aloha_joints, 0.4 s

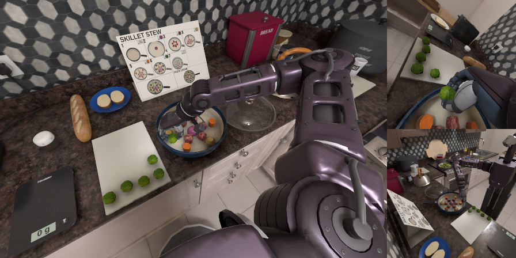R joints 100 62 -115 123 84 -37 2, 423 -129 106, 0 1 -100, 50 86 0, 27, tips 13 20 104, 20 59 105, 5 59 105, -8 35 48, -18 35 43. Torso joints 736. Base. Camera 116 -40 547, 54 -30 -79, -50 -87 0
[1.738, 1.081, -2.008, 2.147, 1.462, -0.637, 0.032, 0.33, 0.013, 0.020, 0.104, 0.020, 0.059, 0.105, 0.005, 0.059, 0.105, -0.008, 0.035, 0.048, -0.018, 0.035, 0.043, 0.736, 0.000, 0.000, 0.000]

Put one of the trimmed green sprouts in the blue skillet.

[1.719, 1.322, -1.962, 2.007, 1.816, -0.744, -0.526, 0.14, 0.014, 0.028, 0.102, 0.019, 0.054, 0.104, 0.005, 0.056, 0.104, -0.009, 0.035, 0.047, -0.018, 0.035, 0.043, 0.736, 0.000, 0.000, 0.000]
